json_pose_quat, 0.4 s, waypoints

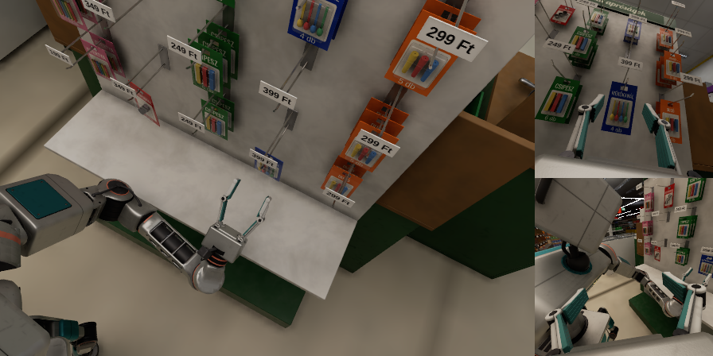R 453 -109 415, -27 95 -18, 95 29 11, 144. L 782 305 218, 58 52 62, 67 -74 0, 82. Camera 600 -57 1057, 25 41 -88, 94 -30 12
{"right": {"position": [0.453, -0.109, 0.415], "rotation": [0.487, -0.430, -0.638, -0.414], "gripper": 0.144}, "left": {"position": [0.782, 0.305, 0.218], "rotation": [0.326, -0.405, -0.155, -0.840], "gripper": 0.082}}

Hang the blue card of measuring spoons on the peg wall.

{"left": {"position": [0.715, 0.243, 0.199], "rotation": [0.327, -0.403, -0.156, -0.841]}}
